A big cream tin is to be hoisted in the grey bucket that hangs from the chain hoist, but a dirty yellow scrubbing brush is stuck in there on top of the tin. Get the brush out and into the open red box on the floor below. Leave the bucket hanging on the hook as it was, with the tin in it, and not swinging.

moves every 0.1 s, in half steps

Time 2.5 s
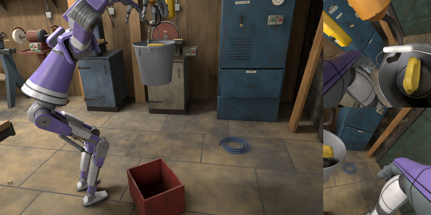C524 R492516558500600500584500554096t515488623i521606624m504606625r487607622e425510506 L458525648500600500416500446096t515512623i521394624m504394625r487393622e388505685

hold
R502506513503496503500t500506501i500494501m500494500r500494500 L492500512
R506518535506490508500t500511501i500489501m500488500r500488500 L479500533
R511528560509484511500t500511501i500488501m500488500r500488500 L466500554
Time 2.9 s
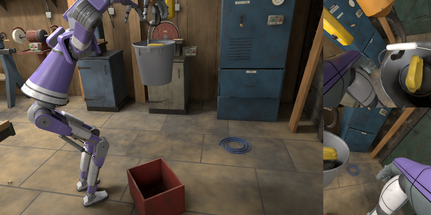C524 R493518562496600503581501558086t515496624i521597626m504598625r487598622e427510507 L455525652500600500416500446096t515512623i521394624m504394625r487393622e387506688

R511536577510480514500t500512500i500488500m500488500r500488500 L457500570
R512542588514476517500t500512500i500489500m500488500r500488500 L448500580
R514546595515474519500t500512500i500489500m500488500r500488500 L444500585e434518563
R516546597517474520500t500503500i500499500m500499500r500494500 L443500589e429520559
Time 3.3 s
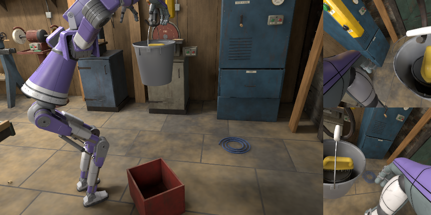C524 R495527581483598510570505571059t515510624i521583626m504584625r488584622e435509513 L444525668501600500416500446096t515512623i521394624m504394625r487393622e376509700

R517548600517474520500t501514499i500493499m500497499r500495500 L442500593e426524554
R515548599517474518500t500501500i500497500m500497500r500498500 L442502593e428528549
R514550601517472518500t500503500i500495500r500497500 L442500593
R514548601515472517500t500503500i500497500m500499500 L444498585
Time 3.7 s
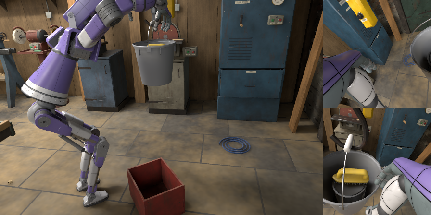C524 R497536601468593515554505584051t515514624i521580625m504581625r488580622e446509525 L432525687500600500416500446096t515512623i521394624m504394625r487393622e361515711

R516548597515474519500t501520497i500489499m500496499e566536571 L451500575
R514544588515478517500t499500500i500499500m500499500e566550565 L459500563
R510540574514482515500t499495500i500503500m500498500e554552555 L469500551
R505526552510486509500t499489501e535536542 L479498533
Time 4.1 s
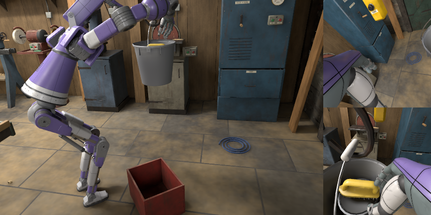C524 R499544619455587518540502592046t515517624i521578625m504580625r488580622e458517539 L424525699500600500416500446096t515512623i521394624m504394625r487393622e350520716

R501512523 L489500515
R501502504
hold
hold
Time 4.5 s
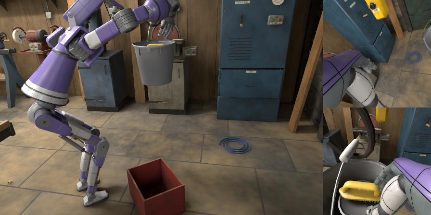C524 R499545620454587518539502592049t515515624i521579625m504579625r488580622e460519541 L423525700500600500416500446096t515512623i521394624m504394625r487393622e349521716

hold
R503508524505494506500t500502500i500497500m500498500r500497500e518520524
R507518546509486511500t501508500i500496500e531536554
R509532566510482516500t500502500i500498500r500498500e535546576
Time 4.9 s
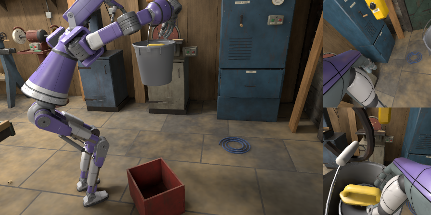C524 R500547626448584518533500594043t515519624i521576625m504578625r488577622e463523546 L424525700500600500416500446096t515512623i521394624m504394625r487393622e349520716

R501538571510480514500t501508499i500496500m500498500e532550579
R477546566506484508500t500497500i500501500m500499500e520550544
R459550550502492501500i500501500e510538501
R454552532
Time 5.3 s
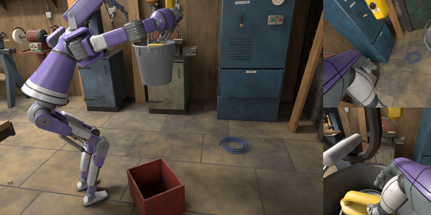C524 R495557638443581516524498597043t515518624i521577625m504576625r488577622e468532556 L424525700500600500416500446096t515512623i521394624m504394625r487393622e349520716

R459548517
R471540506
R478530504502500501500
R489516503
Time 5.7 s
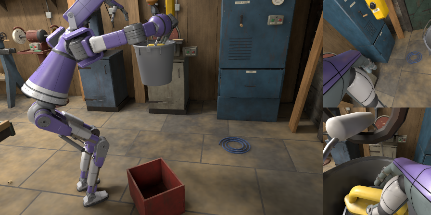C524 R489564640443581516524497597044t515517624i521577625m504576625r488577622e468535551 L424525700500600500416500446096t515512623i521394624m504394625r487393622e349520716

hold
hold
Rt500503500i500498500m500498500r500497500
R501500498t500505500i500495500m500496500r500495500
Rr500495500
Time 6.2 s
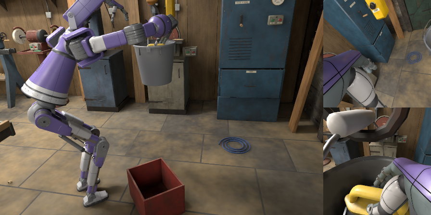C524 R489564640443581516524497597041t515519624i521575625m504575625r488575622e468535550 L424525700500600500416500446096t515512623i521394624m504394625r487393622e349520716

Rt500504500i500496500m500496500r500495500
Rt500504500i500496500m500496500r500495500
Ri500496500m500496500r500495500
Rt500504500i500496500m500496500r500495500
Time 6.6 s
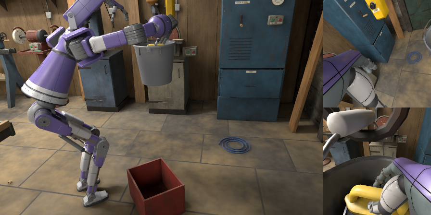C524 R489564640443581516524497597030t515524624i521569625m504569625r488568622e468535550 L424525700500600500416500446096t515512623i521394624m504394625r487393622e349520716

Rt500504500i500496500m500496500r500495500
Rt500504500i500496500m500496500r500495500
Rt500504500i500496500m500496500r500495500
Rt500504500i500495500m500496500r500495500
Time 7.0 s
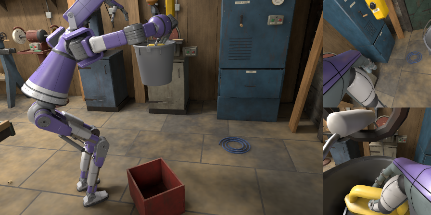C524 R489564640443581516524497597022t515527624i521565626m504564625r488562622e468535550 L424525700500600500416500446096t515512623i521394624m504394625r487393622e349520716

Rt500499500i500501500m500496500r500495500
Rm500496501r500494500
Rm500496501r500494500
Rm500495500r500494500
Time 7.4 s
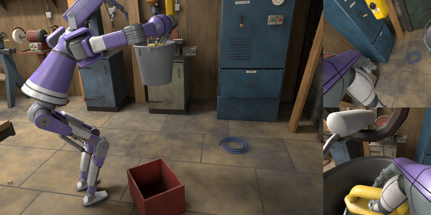C524 R489564640443581516524497597021t515526624i521567625m504560626r488555622e468535550 L424525700500600500416500446096t515512623i521394624m504394625r487393622e349520716

Rm500494500r500495500
Rm500494499
Rm500494499
Rt500504500i500499500m500499499r500504500
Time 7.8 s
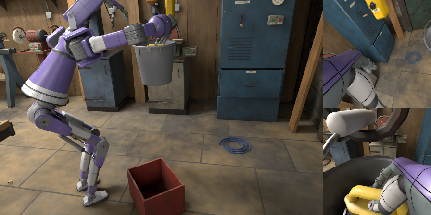C524 R489564640443581516524497597020t515525625i521567625m504555626r488551622e468535550 L424525700500600500416500446096t515512623i521394624m504394625r487393622e349520716

Rt500507499i500497499m500499499
R500498500
R500492500t500506499i500497500m500497499r500500499
R500484500r500499500
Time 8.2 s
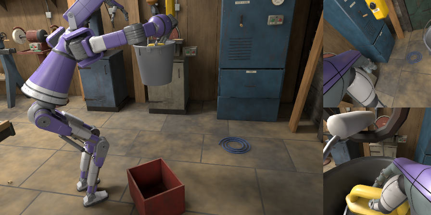C524 R489564640443581516524497597017t515528624i521565625m504555626r488555621e468535550 L424525700500600500416500446096t515512623i521394624m504394625r487393622e349520716

R500478500
R500476500t500506499i500496499
R500484500t501507499i500495499m500497499r500499500
R500492500
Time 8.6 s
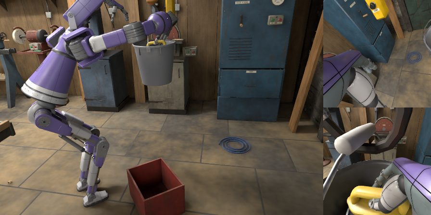C524 R489560640443581516524497597016t515529625i521565626m504555626r488554622e467533551 L424525700500600500416500446096t515512623i521394624m504394625r487393622e349520716

Rt501508498i500494499m500496499
Rt501509498
Ri499494498
R500498500t501508498
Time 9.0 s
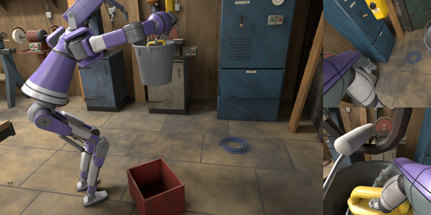C524 R489560640443581516524497597014t515530625i521565626m504553626r488553622e467533551 L424525700500600500416500446096t515512623i521394624m504394625r487393622e349520716

R503492497500506506500
R506484494502512513500
R510482488505518518500
R511484485504524520500
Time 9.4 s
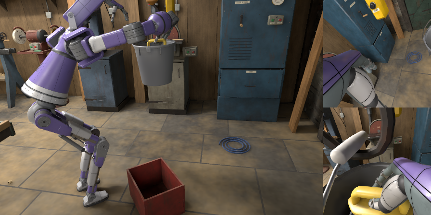C524 R490557639438575523533498594014t515530624i521565626m504553626r488553622e467534549 L424525700500600500416500446096t515512623i521394624m504394625r487393622e349520716

R511486485504528522500
R511484485503530524500
R511480487502532520500
R507474490500536515500
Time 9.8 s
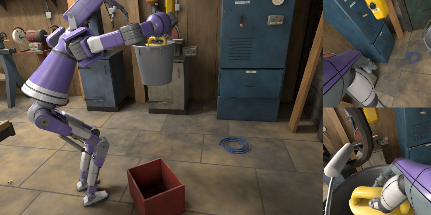C524 R492553636434565539553503585013t515530624i521565626m504552625r488553622e465534541 L424525700500600500416500446096t515512623i521394624m504394625r487393622e349520716

R504466495493534502500
R502458501487532489500
R506454506483526480500
R514452509481520473500
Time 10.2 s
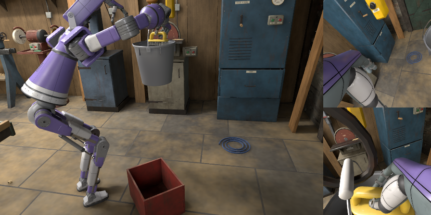C524 R494545637449573545570505571013t515530624i521565626m504552625r488553622e461526536 L424525700500600500416500446096t515512623i521394624m504394625r487393622e349520716

R529458507481512473500
R543460503483506474500
R558468497486500477500
R568468492490498478500
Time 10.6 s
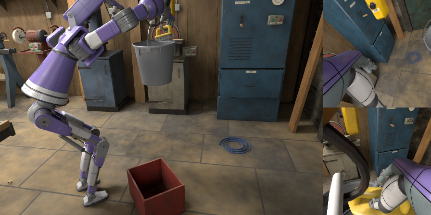C524 R502538637463584539573500568013t515530624i521565626m504552625r488553622e460518543 L424525700500600500416500446096t515512623i521394624m504394625r487393622e349520716

R574472483491494482500
R575470473494492486500
R559468453500490494500
R530468430505492504500
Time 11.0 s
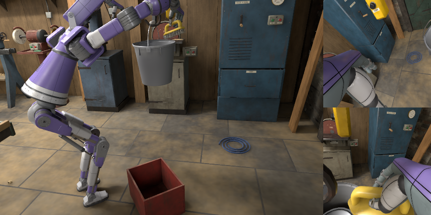C524 R517532629468588534569496573013t515530624i521565626m504552625r488553622e462517552 L424525700500600500416500446096t515512623i521394624m504394625r487393622e349520716

R496478411508496509500
R477490399505502510500
R479498393497510503500
R492500393490516497500
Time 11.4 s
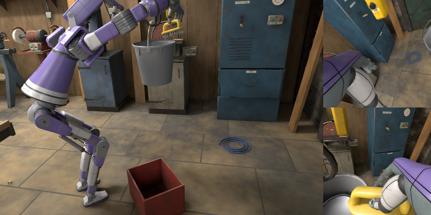C524 R514530609466587537571498570013t515531624i521565626m504552625r488553622e459520538 L424525700500600500416500446096t515512623i521394624m504394625r487393622e349520716

R492504397486516491500i500493498m501500500
R484510405487514489500
R464526420487514489500
R445540435488512490500
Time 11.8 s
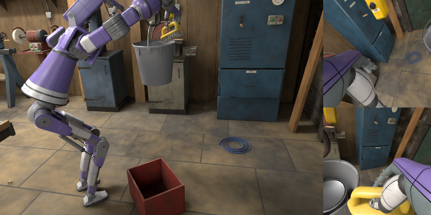C524 R510534590477592532579499562013t515531624i521565625m505553626r488553622e452523521 L424525700500600500416500446096t515512623i521394624m504394625r487393622e349520716

R428548450490512493500
R418548460492510493500
R409544461492510493500
R404544459491510495500
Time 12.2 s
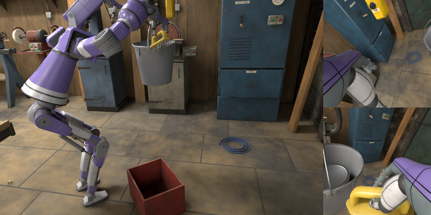C524 R493544581485595528583497555012t515531624i521564625m505553626r488553622e443538505 L424525700500600500416500446096t515512623i521394624m504394625r487393622e349520716

R408548459491508495500
R415560457493506496500i500493498m500498499r500499500
R434574456498500499500e456600474
R447588454501492503500e443602476
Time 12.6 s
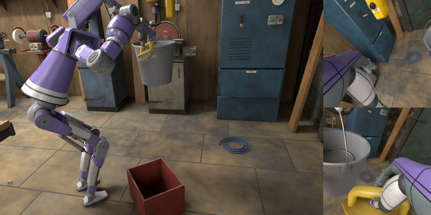C524 R478557572488596526585496553010t515532624i521563625m505552625r488552622e435558498 L424525700500600500416500446096t515512623i521394624m504394625r487393622e349520716

R457592451503488503500e431608480
R457594449506486500500
R457594449509484499500
R459596451509484499500
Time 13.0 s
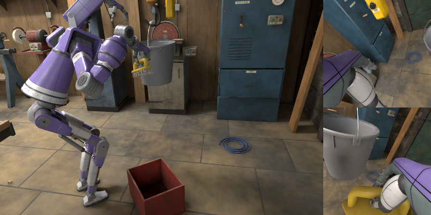C524 R469577562486594530579492561010t515532624i521563625m505552625r488552622e419581496 L424525700500600500416500446096t515512623i521394624m504394625r487393622e349520716

R461594456507486498500
R465598464505486497500
R468602475504488499500
R471606485503490499500
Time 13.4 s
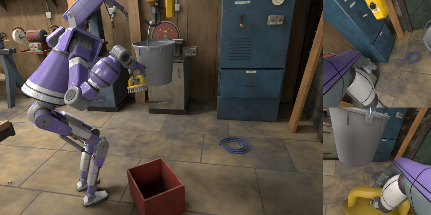C524 R462597555485593533574488567010t515532624i521563625m505552625r488552622e400599502 L424525700500600500416500446096t515512623i521394624m504394625r487393622e349520716

R478608497501492498500
R482610509498494499500t502505499
R489608522495496503500
R495608530492498504500
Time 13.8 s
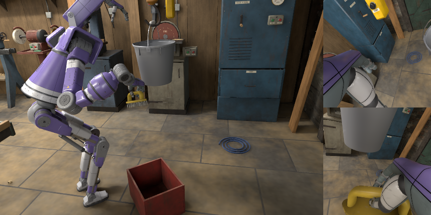C524 R458620558483594531571490570010t515532624i521563625m505552625r488552622e387607509 L424525700500600500416500446096t515512623i521394624m504394625r487393622e349520716

R501604536489498507500
R506602542489498509500e507522523
R509594545486498512500e524522522
R512580542485498514500
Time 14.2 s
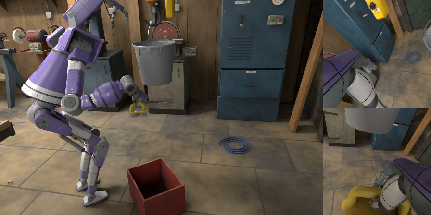C524 R459640566475594522570501572010t515532624i521563625m505551625r488552622e387611513 L424525700500600500416500446096t515512623i521394624m504394625r487393622e349520716

R515568538487498515500
R514552529489498513500
R509530518
L500500500
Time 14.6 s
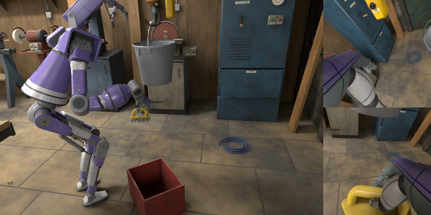C524 R461650571468593516568511572010t515532624i521563625m505551625r488552622e395613515 L424525700500600500416500446096t515512623i521394624m504394625r487393622e349520716

R500500500498500499500
hold
R500498500
hold
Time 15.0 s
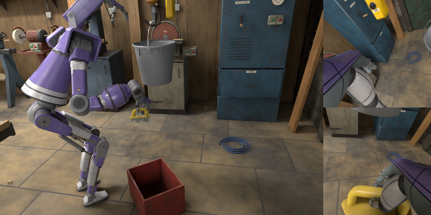C524 R461650571468593515568512572010t515532624i521563625m505551625r488552622e395613515 L424525700500600500416500446096t515512623i521394624m504394625r487393622e349520716

hold
R500500500 L500502500
R500506500e499504496 L500508500e506512502
R500516500e501506490 L502516501e513526504
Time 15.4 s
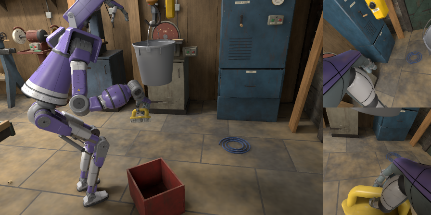C524 R461651571468593516569512572010t515532624i521563625m505551625r488552622e395613515 L424526700500600500416500446096t515512623i521394624m504394625r487393622e349521716

R498524499e502510486 L502524501e517538505
R500530500e502516486 L500530500e517544505
R500536500e504524489 L500538500e517550507
R500542500e504528489 L500546500e517556507
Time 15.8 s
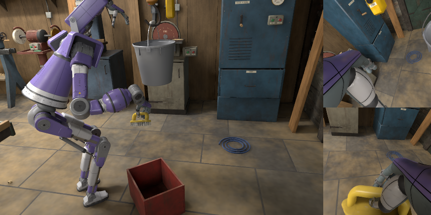C524 R461658571468593515568512572010t515532624i521563625m505551625r488552622e396616513 L424533700500600500416500446096t515512623i521394624m504394625r487393622e353530718

R500552500e501530490 L502554501499500502500e516562509
R500552500e502530492 L502554501e514560509
R500550500e502530494 L502550501e512556508
R500544500e502530494 L500544500e510550507
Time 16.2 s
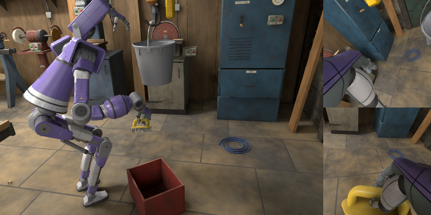C524 R461668571468593516568512572010t515532624i521563625m505551625r488552622e396623511 L424544700500600500416499446096t515512623i521394624m504394625r487393622e356542719

R500540500e502532494 L500540500e511548505
R500542500e504532495 L500542500e511550505
R500542500e504534495 L500542500e511548505
R500544500499502502500e504534495 L500546500e508548507
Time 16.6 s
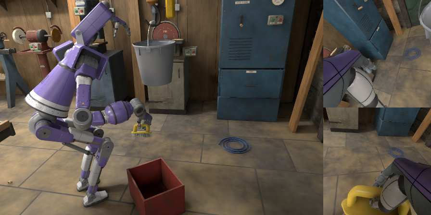C524 R461676571468593515568512572010t515532624i521563625m505551625r488552622e397629510 L424552700499600500416499446096t515512623i521394624m504394625r487393622e358552721

R500544500e503536497 L500546500e506546506
R500544500500500500500e503536497 L499544502e505544506
R500544500e501536496 L499544502e504544508
R500544500e503536497 L500544500e505542506
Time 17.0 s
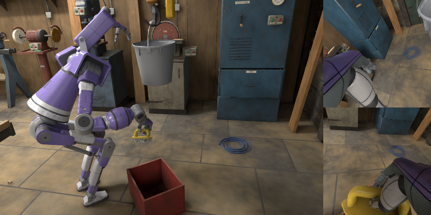C524 R461687571467593516569512572010t515532624i521563625m505551625r488552622e397637509 L424562701499600500416499446096t515512623i521394624m504394625r487393622e359562722

R500546500e503536497 L502548501e502544507
R500544500e503536497 L502546501e502542507
R500542500e503536497 L500542500e502540507
R500544500t503506499m499500500e503538497 L500546500e502544507
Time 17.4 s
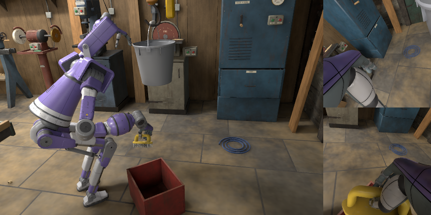C524 R461696571467593516569512572010t515532624i521563625m505551625r488552622e397644509 L424571701499600500416499446096t515512623i521394624m504394625r487393622e359570723

R502546501e503538497 L500546500e502544507
R502548501e503538499 L500548500e502546507
R500542500t501506499m500498500e503536499 L500542500e504542508
R500542500e503534499 L500542500e502540507
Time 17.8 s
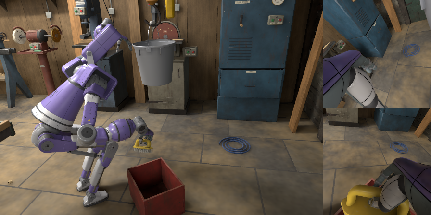C524 R461705571467593515569512572009t516532624i521563625m504551625r488552622e398652508 L425581701500600500416499446096t515512623i521394624m504394625r487393622e360579725

R500540500e503534499 L500540500e503538505
R500542500e503534499 L500542500e502540507
R500540500e503532499 L500540500e503540505
R500540500e503532499 L498540499e503538505
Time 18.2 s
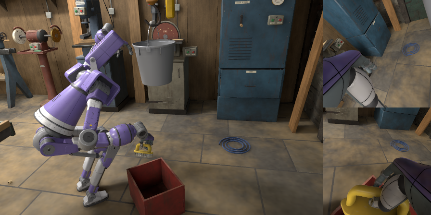C524 R461714571467593516569512572009t516532625i521563625m504550625r488552622e398659508 L425589700499600500416499446096t515512623i521394624m504394625r487393622e360587726

R502540501t501507498i499493499m501498499r500498500e503534499 L498542499e502540507
R502540501e502532501 L498540499e502540507
R500536500e500528500 L498538499e503536505
R500534500e500526500 L498534499e501534504
